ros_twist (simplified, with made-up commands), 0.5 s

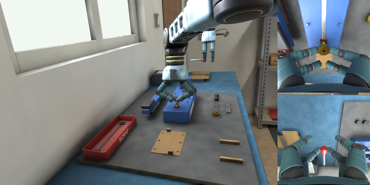R 483 -162 164, 0 0 -100, -24 97 0, 57, tips 19 -37 131, 19 37 131, -19 16 131, -19 -16 131. L 468 282 81, -4 15 -99, -97 -23 0, 19, tips 19 18 108, 19 -18 108, -19 -12 106, -19 13 105. Base. Camera 195 865 336, 56 -77 -30, -82 -56 -10

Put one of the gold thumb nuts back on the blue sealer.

right_twist: {linear: {x: 0.000, y: 0.000, z: 0.000}, angular: {x: 0.00, y: 0.00, z: 0.00}}
right_gripper: {position: 0.058}
right_thumb: {thumb_x: 0.000, thumb_y: 0.000, thumb_z: 0.000}
right_index: {index_x: 0.000, index_y: 0.000, index_z: 0.000}
right_middle: {middle_x: 0.000, middle_y: 0.000, middle_z: 0.000}
right_ring: {ring_x: 0.000, ring_y: 0.000, ring_z: 0.000}
left_twist: {linear: {x: 0.002, y: -0.001, z: -0.016}, angular: {x: -0.03, y: 0.03, z: 0.00}}
left_gripper: {position: 0.005}
left_thumb: {thumb_x: 0.000, thumb_y: 0.000, thumb_z: 0.000}
left_index: {index_x: 0.000, index_y: 0.000, index_z: 0.000}
left_middle: {middle_x: 0.000, middle_y: 0.000, middle_z: 0.000}
left_ring: {ring_x: 0.000, ring_y: 0.000, ring_z: 0.000}
cmd_vel: {linear: {x: 0.000, y: 0.000}, angular: {z: 0.000}}
